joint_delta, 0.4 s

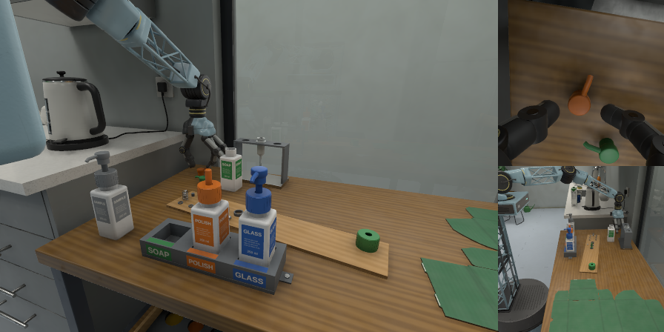R joints -36 85 -46 49 54 62 83, 906 288 48, 0 0 -100, 9 -100 0, 45, tips 0 -36 175, 30 125 157, 0 32 178, -30 124 157. Torso joints 644. Base. Camera 130 -193 339, 89 33 -32, 35 -94 0

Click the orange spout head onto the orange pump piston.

R504514506490501489503494t500502501i500500500m500499500r500500500 B500500500
